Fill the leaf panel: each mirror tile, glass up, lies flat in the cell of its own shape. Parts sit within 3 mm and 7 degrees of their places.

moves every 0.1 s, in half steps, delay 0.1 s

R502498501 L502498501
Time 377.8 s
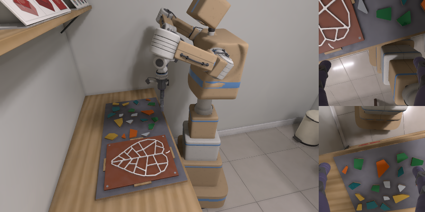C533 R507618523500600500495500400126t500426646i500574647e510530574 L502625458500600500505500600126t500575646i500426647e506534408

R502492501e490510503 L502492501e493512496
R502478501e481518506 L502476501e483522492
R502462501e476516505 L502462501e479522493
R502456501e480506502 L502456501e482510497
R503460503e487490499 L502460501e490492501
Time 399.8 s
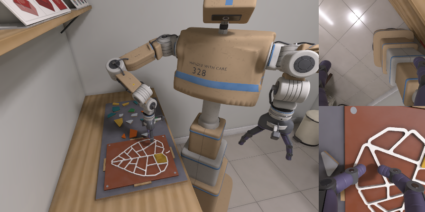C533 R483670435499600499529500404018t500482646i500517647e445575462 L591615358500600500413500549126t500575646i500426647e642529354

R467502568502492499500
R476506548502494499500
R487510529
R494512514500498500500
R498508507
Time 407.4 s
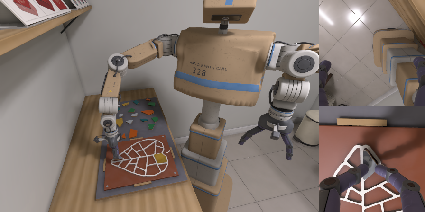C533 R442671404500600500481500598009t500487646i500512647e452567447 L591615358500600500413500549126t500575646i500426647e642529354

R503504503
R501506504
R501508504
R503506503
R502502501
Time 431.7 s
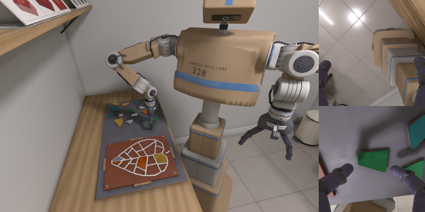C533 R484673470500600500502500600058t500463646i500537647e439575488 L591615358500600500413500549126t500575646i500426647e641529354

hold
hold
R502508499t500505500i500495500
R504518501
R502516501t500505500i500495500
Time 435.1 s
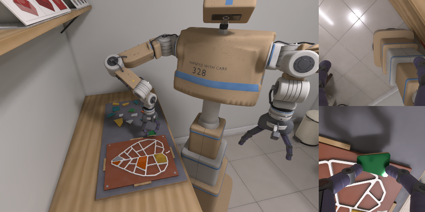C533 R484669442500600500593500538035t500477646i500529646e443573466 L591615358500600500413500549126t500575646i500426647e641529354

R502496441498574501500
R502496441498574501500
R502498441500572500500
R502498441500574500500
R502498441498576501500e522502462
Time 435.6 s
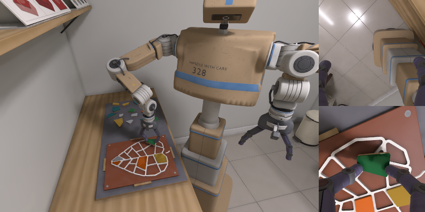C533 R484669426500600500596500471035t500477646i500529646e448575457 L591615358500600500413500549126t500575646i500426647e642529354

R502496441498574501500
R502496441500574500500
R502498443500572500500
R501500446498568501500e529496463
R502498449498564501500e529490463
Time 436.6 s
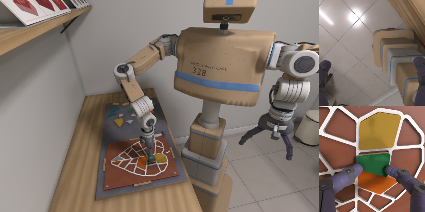C533 R484671401500600500524500403035t500477646i500529646e459576442 L591615358500600500413500549126t500575646i500426647e642529354

R501500502500500500500
hold
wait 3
R499498504
R497498505
hold
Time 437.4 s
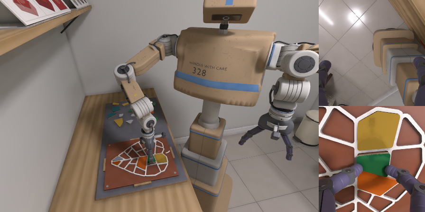C533 R484671401500600500523500403035t500477646i500529646e460577441 L591615358500600500413500549126t500575646i500426647e642529354

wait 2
R501498502
R501500502500502500500
R501504504
R501506504
R501508502
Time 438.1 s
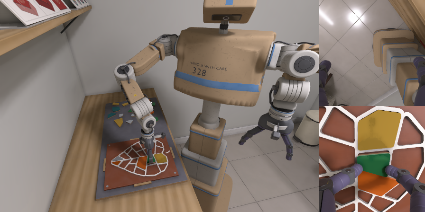C533 R484672401500600500523500403035t500477646i500529646e460577442 L591615358500600500413500549126t500575646i500426647e642529354

R501506502
R499504504
hold
hold
hold
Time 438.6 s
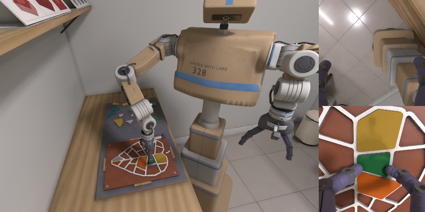C533 R484674401500600500523500403035t500477646i500529646e460578442 L591615358500600500413500549126t500575646i500426647e642529354

R501498502t500506498i500489497
Rt500495500i500499500
Rt500487500i500506500
R501498502t500486500i500508500
Rt500487500i500509500
Rt500496500i500505500
Ri500501500
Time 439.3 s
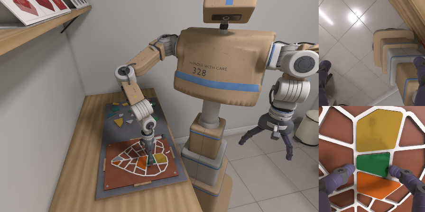C533 R484674401500600500523500403055t500463646i500535646e460579441 L591615358500600500413500549126t500575646i500426647e642529354

hold
R501494502
R501492502
R499488504
R500482508
R501480525500496500500
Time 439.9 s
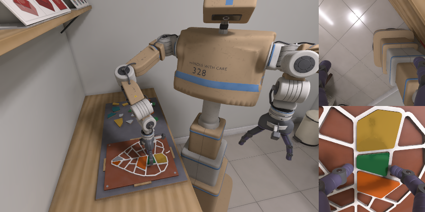C533 R484673401500600500523500403057t500463646i500536646e460578442 L591615358500600500413500549126t500575646i500426647e642529354

R501484546500492500500
R501490575500486500500
R503494597500482500500
R503496618500480500500e456498563
R503498626502478499500
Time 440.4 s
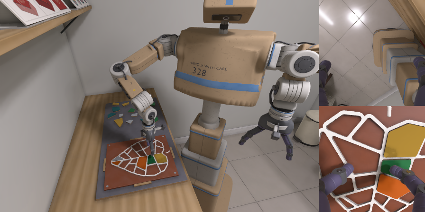C533 R484670413499600500530500405057t500463646i500536646e452577451 L591615358500600500413500549126t500575646i500426647e642529354

R504498628502476499500
R505498626502478499500
R505498626502478499500
R505500627502476499500
R505504626502478499500
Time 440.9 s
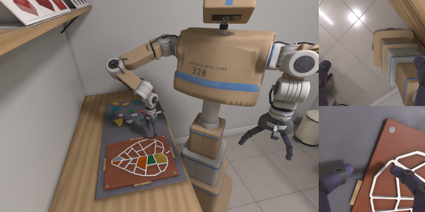C533 R486670449500600500550500414057t500463646i500536646e443578471 L591615358500600500413500549126t500575646i500426647e642529354

R505506626500478500500
R507506617500478500500
R506506609500480500500
R503506584500486500500
R501502562500488500500
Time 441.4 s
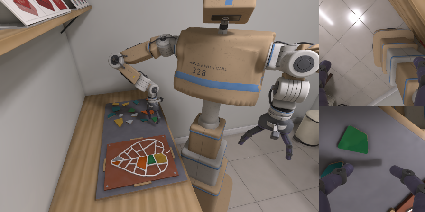C533 R487672480500600500566500425057t500463646i500536646e441578501 L591615358500600500413500549126t500575646i500426647e642529354

R500502535
R501502516
R502502506
R503500503500498500500
R502498501
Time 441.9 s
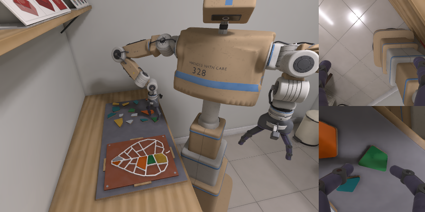C533 R487673489500600500570500429057t500463646i500536646e443573514 L591615358500600500413500549126t500575646i500426647e641529354

hold
hold
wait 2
R504498501
hold
R504498501
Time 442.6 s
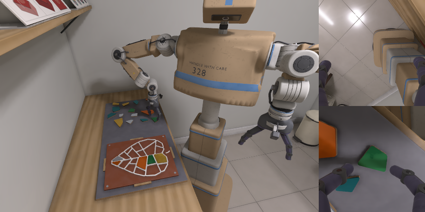C533 R487673489500600500571500429057t500463646i500536646e443573513 L591615358500600500413500549126t500575646i500426647e641529354

hold
hold
hold
R502510501t500505500i500495500
R500518500
R501516502t500505500
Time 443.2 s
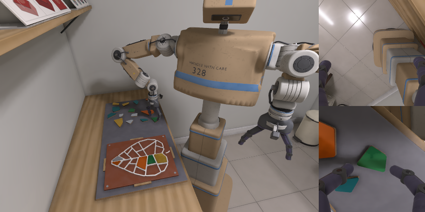C533 R487674489500600500571500429055t500464646i500536646e443574513 L591615358500600500413500549126t500575646i500426647e641529354

R502508501t500505500i500495500
Rt500505500i500495500
Rt500505500
Rt500505500i500495500
R501500502t500505500
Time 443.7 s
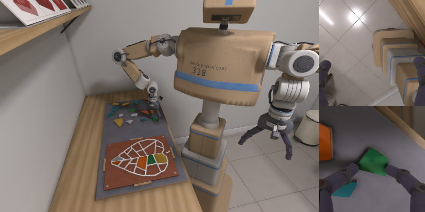C533 R488676489500600500571500429041t500471646i500529646e443576512 L591615358500600500413500549126t500575646i500426647e641529354

Rt500505500i500495500
R501500502t500505500
Rt500505500i500495500
Rt500501500i500499500
Rt500505498i500492498
Rt500510497i500486496
Rt500512496i500483495
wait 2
R501490502
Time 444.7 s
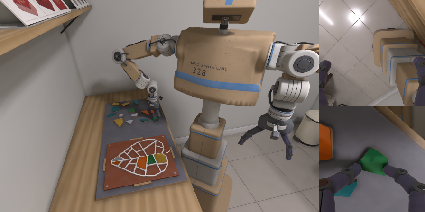C533 R488676489500600500571500429034t500476646i500526647e443575513 L591615358500600500413500549126t500575646i500426647e641529354

R502480499
R505476482500504500500e490500474
R507480460500510500500e486516437
R510484433500516500500e487530391
R509486410500522500500e495530358
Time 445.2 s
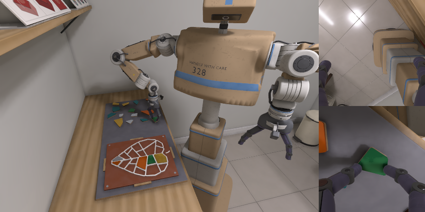C533 R488672483500600500567500426034t500476646i500526647e442576507 L591615358500600500413500549126t500575646i500426647e641529354

R509484393501526502500
R511484385501528502500
R514488382502530501500
R516492383502530501500e528482382
R516494381500530500500e532474395
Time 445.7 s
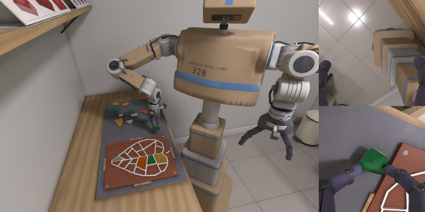C533 R490669457500600500550500413034t500476646i500526647e443580472 L591615358500600500413500549126t500575646i500426647e641529354

R514496382498528501500e534480415
R512498390498526501500e535490434
R512500403500524500500
R509502424500518500500
R507504444498514501500
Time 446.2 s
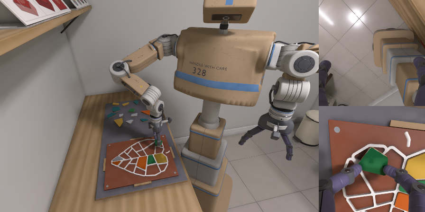C533 R494669424500600501525501403034t500476646i500526647e452576449 L591615358500600500413500549126t500575646i500426647e641529354

R504508470
R502512485498504499500
hold
hold
hold
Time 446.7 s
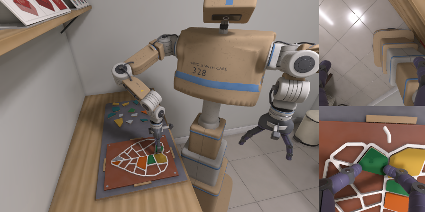C533 R494672418500600500520500402034t500476646i500526647e456577445 L591615358500600500413500549126t500575646i500426647e642529354

hold
hold
R499498502
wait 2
R499496504
hold
R501498502
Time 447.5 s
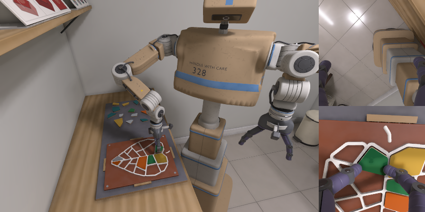C533 R494672418500600500520500402034t500476646i500526647e456577446 L591615358500600500413500549126t500575646i500426647e642529354

R501500502
R501502502
R501506502
R501508502
R501506502
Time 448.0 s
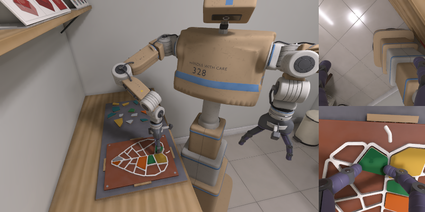C533 R494673418500600500520500402034t500476646i500526647e456578446 L591615358500600500413500549126t500575646i500426647e642529354

R501504502
hold
hold
hold
Rt500510496i500484495
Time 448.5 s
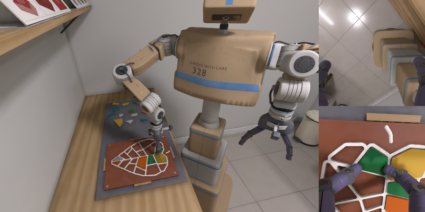C533 R494674418500600500520500402034t500476646i500526647e456579446 L591615358500600500413500549126t500575646i500426647e642529354

Rt500504498i500491497
Rt500497500i500499500
R501498502t500495500i500502500
Rt500495500i500503500
R501498502t500497500i500504500
hold
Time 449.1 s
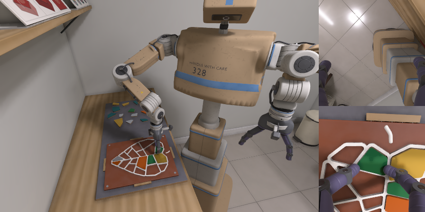C533 R494674418500600500520500402038t500472646i500527646e456579446 L591615358500600500413500549126t500575646i500426647e642529354

Ri500501500
R501496502
R501492502
R501492502
R501494502
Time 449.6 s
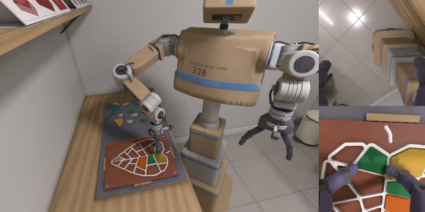C533 R494674418500600500520500402042t500471646i500529646e456578446 L591615358500600500413500549126t500575646i500426647e642529354

hold
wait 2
R501492504t500488500i500512500
R498486507t500476500i500524500
R486484517t500477500i500524500
R471486529500498500500t500485500
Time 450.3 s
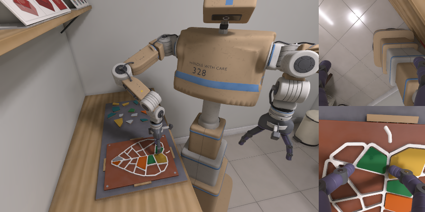C533 R494672418500600500520500402062t500460646i500539647e456578446 L591615358500600500413500549126t500575646i500426647e642529354

R451488547500496500500
R435492562500494500500
R425496573500494500500e449480583
R421498579500494500500e454476592
R417498580500494500500
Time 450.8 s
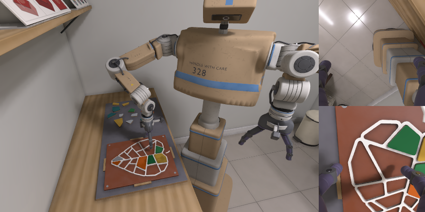C533 R480670431500600500524500403093t500445646i500554647e445574461 L591615358500600500413500549126t500575646i500426647e642529354

R417498580500494500500
R419498580501494502500
R417498580501492502500
R415502581500492500500
R417506580500494500500
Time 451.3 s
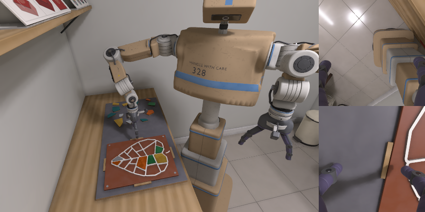C533 R458670452500600500530500404093t500445646i500555647e438568491 L591615358500600500413500549126t500575646i500426647e642529354

R417506582500494500500
R420504577501492502500
R425502573501492502500
R430500568
R447498553500496500500
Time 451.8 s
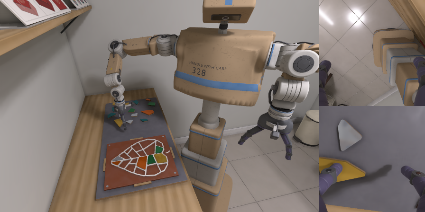C533 R436672473500600500535500407093t500445646i500555647e440563512 L591614358500600500413500549126t500575646i500426647e642529354

R461500538
R478502523501498502500
R491502511
hold
hold
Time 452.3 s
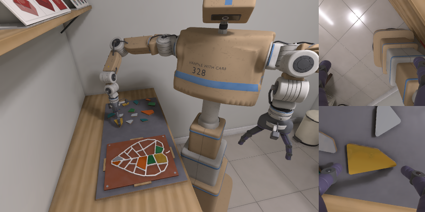C533 R427673482500600500538500407093t500445646i500555647e442562516 L590615358500600500413500549126t500575646i500426647e642529354

hold
R502496501
hold
R504496501
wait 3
R504506499t500507500i500495500
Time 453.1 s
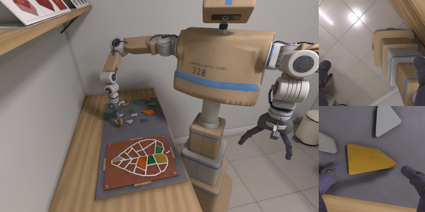C533 R427673482500600500538500407093t500445646i500555647e442562516 L591615358500600500413500549126t500575646i500426647e641529354

R504516499
R502514499t500505500i500495500
R502508499i500495500
Ri500495500
Rt500496500i500495500
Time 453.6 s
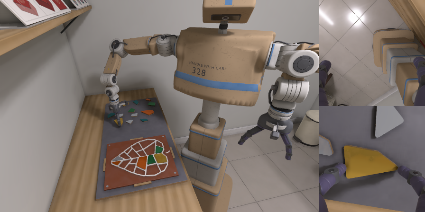C533 R427676481500600500538500407081t500451646i500548647e441564514 L590615358500600500413500549126t500575646i500426647e641529354

Ri500495500
Ri500495500
Ri500495500
Ri500495500
Ri500495500
Ri500499500
Rt500507500i500494500
Rt500512500i500487499
R502496501t500515500i500482498
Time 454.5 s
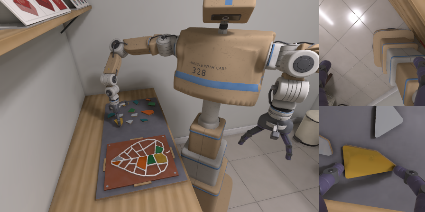C533 R427676481500600500538500407077t500448646i500542646e441564514 L591615358500600500413500549126t500575646i500426647e641529354

hold
Rt500509499
hold
hold
R504486501
R506476498500498500500
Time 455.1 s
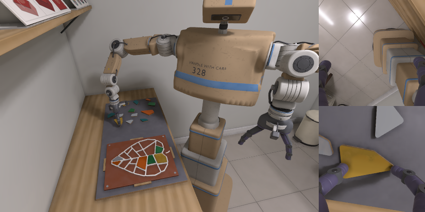C533 R427676482500600500537500407067t500454646i500538646e441564514 L590615358500600500413500549126t500575646i500426647e641529354

R516474489500488500500
R529480477500476500500
R547486460500460500500
R561492445500448500500e486504460
R573492435500438500500
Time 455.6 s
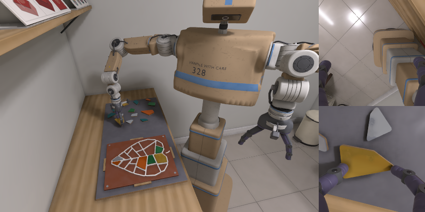C533 R432672477500600500552500415067t500454646i500538646e441563514 L591614358500600500413500549126t500575646i500426647e642529354

R576488430500434500500
R581486429500430500500
R581486429500430500500
R580488431500432500500
R580490429500430500500
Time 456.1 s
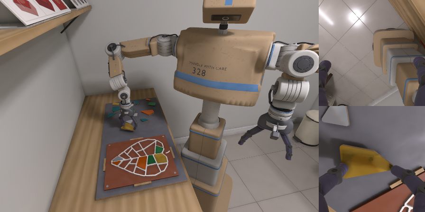C533 R452670458500600500592500460067t500454646i500538646e438565498 L591615358500600500413500549126t500575646i500426647e641529354

R580494431499432498500
R580496431499432498500
R575498435500436500500e527510390
R568498441500442500500
R555500453500452500500
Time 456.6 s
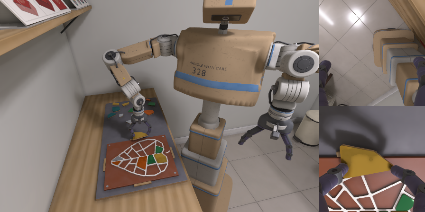C533 R472669439500600500598500521067t500454646i500538646e440569472 L591615358500600500413500549126t500575646i500426647e641529354

R539502468500466500500
R524508481500480500500
R512510490500492500500
R504506499
R501500502498500501500
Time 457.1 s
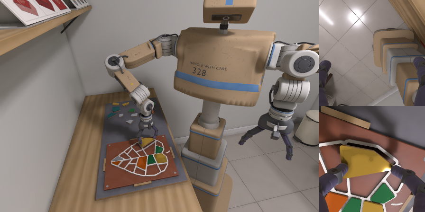C533 R481670431500600500588500547067t500454646i500538646e446571458 L591615358500600500413500549126t500575646i500426647e642529354

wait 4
R501498502
hold
hold
R501498504
hold
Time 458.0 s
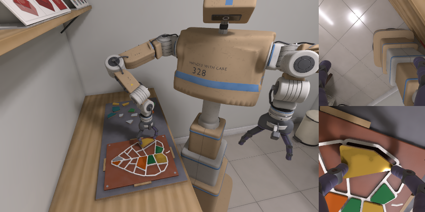C533 R481671431500600500588500547067t500454646i500538646e446572459 L591615358500600500413500549126t500575646i500426647e642529354

R501498502
R501500502
R504502505
R504504507499500498500
R504506505
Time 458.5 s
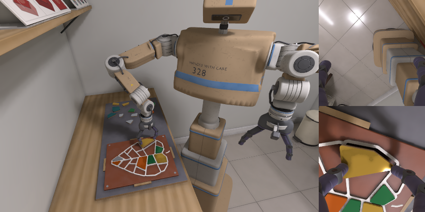C533 R481672431500600500588500547067t500454646i500538646e446572459 L591615358500600500413500549126t500575646i500426647e642529354

R501506502
R501506502
R501506502
R501498502
hold
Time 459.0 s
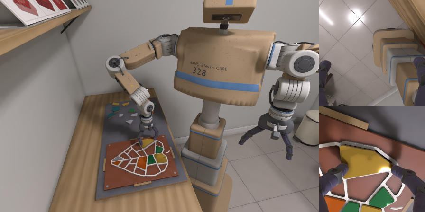C533 R481673432500600499588500547067t500455646i500538647e446573460 L591615358500600500413500549126t500575646i500426647e642529354

hold
hold
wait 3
R502498501
R502500501500502500500
R502502501
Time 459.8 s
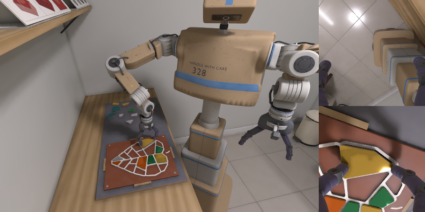C533 R481673432500600499588500547067t500455646i500538647e446573459 L591615358500600500413500549126t500575646i500426647e642529354

R502504501
R502504501502500499500
hold
R501498502500500500500
hold
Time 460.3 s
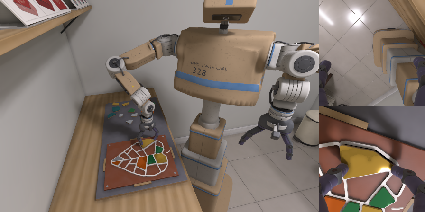C533 R481673431499600500589501546067t500455646i500538647e446573459 L591615358500600500413500549126t500575646i500426647e641529354

hold
hold
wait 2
R503494503501500498500
R503492503
R501490502
